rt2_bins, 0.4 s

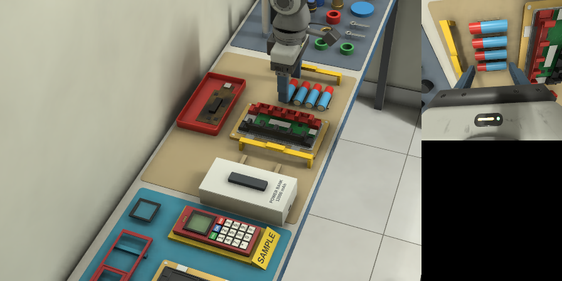R 622 -78 27, -1 0 -100, 8 100 0, 75. Camera 387 948 896, 28 -66 -70, -95 -32 -7

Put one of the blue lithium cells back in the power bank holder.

0 128 128 128 128 128 128 175
